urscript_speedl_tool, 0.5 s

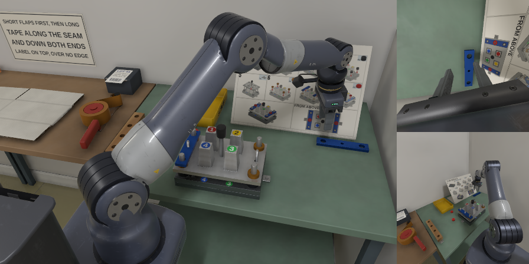R 351 566 776, 11 99 9, 3 -10 99, 45. Base. Camera 681, -3 61 80, 100 5 0

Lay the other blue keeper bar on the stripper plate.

speedl(in_tool([-0.129, 0.015, 0.134, 0.00, -0.09, 0.46]), a=5)
rq_move(150)
set_base([0.000, 0.000, 0.000])
